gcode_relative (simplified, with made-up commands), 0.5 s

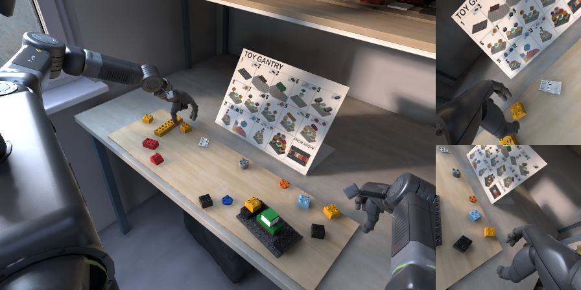R 636 -149 90, 0 0 -100, 70 71 1, 53, tips 15 13 125, 24 81 126, 6 81 125, -10 40 67, -21 39 60. L 497 513 57, 0 0 -100, -100 -5 0, 53, tips 15 -13 124, 24 -81 125, 7 -81 125, -10 -40 66, -21 -39 60. Base. Camera 73 -343 705, 43 64 -63, 83 -56 0

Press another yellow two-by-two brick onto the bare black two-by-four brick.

T1 G91 G1 X0.0 Y0.0 Z0.0 A0.0 B0.0 C0.0 S53.2
T2 G91 G1 X-0.4 Y-2.2 Z0.4 A0.0 B0.0 C0.0 S52.7
